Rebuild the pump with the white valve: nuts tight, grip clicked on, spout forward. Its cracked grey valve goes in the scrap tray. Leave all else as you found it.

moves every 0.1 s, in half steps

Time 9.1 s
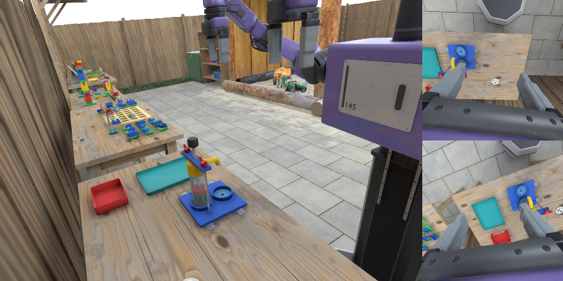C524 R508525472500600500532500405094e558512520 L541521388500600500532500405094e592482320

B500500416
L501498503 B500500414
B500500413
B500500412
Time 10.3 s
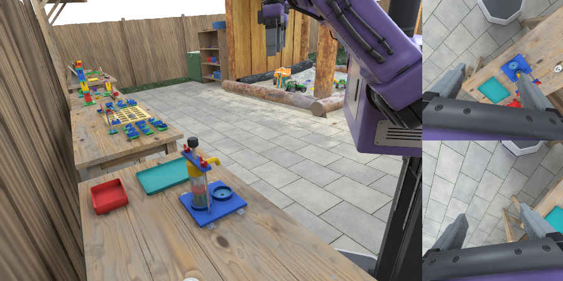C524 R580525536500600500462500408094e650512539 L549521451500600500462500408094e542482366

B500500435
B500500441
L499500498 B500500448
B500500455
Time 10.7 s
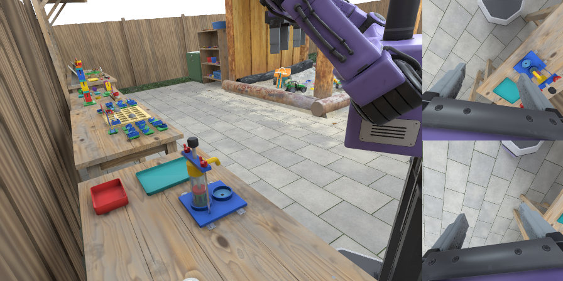C524 R602525542500600500447500415094e672512533 L558521463500600500447500415094e536482382

B500500462
B500500470
L499500498 B500500477
B500500485
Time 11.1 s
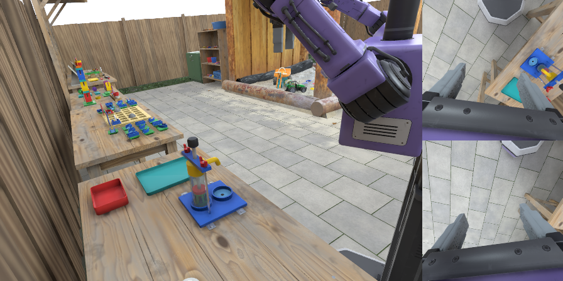C524 R613525544500600500440500420094e683512528 L562521469500600500440500420094e534482390

R497498499 L498500497
B506500499
B519500501
B534500501
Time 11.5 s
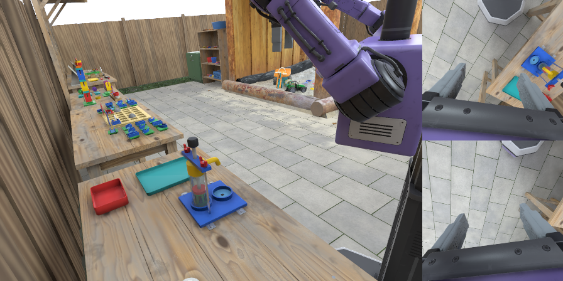C524 R611524545499600501440500420094e682511529 L560521470499600501440500420094e532482393

B547500501
B557500501
B561500501
L498500501 B560500501
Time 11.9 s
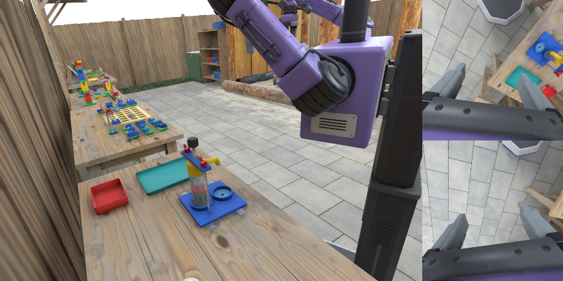C524 R591525561500600500440500420094e665511543 L540522486500600500440500420094e514482406

B553500500
B543500500
B529500500
B514500501
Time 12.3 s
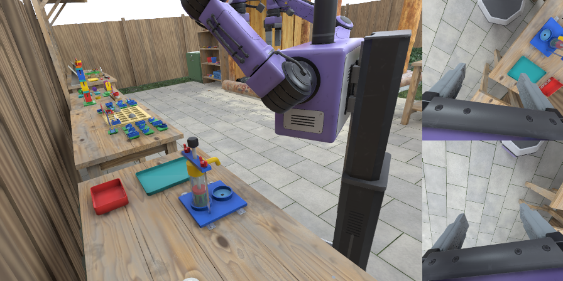C524 R577525571500600500440500420094e650511554 L526522496500600500440500420094e500482417

B503500504
B499500512
B499500523
R494502499 B500500534
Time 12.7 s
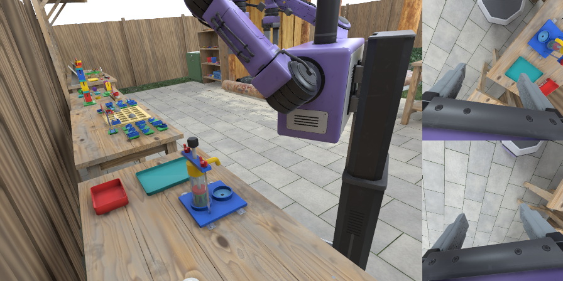C524 R573524569500600500444500417094e645511556 L525521492500600500444500417094e500482415

B500500543
R493502499 L495502498 B501500551
B500500559
L502498495 B500500566
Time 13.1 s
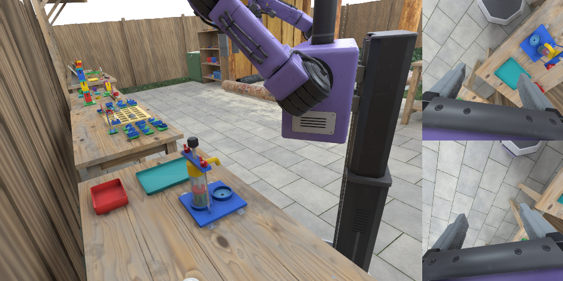C524 R552525564500600500457500410094e627511562 L516521481500600500457500410094e503482402

R499498498 B500500572
B500500577
B500500581
B500500584
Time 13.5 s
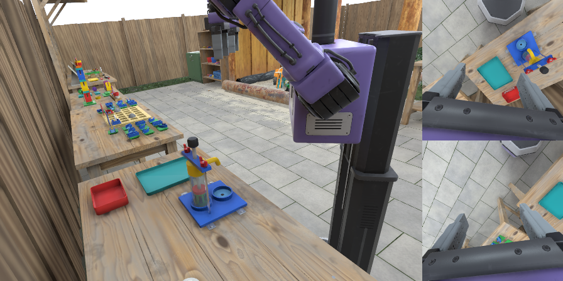C524 R523525552500600500478500402094e599511566 L508521463500600500478500402094e512482383

B500500585
B500500586
R500500498 B500500585
B500500583
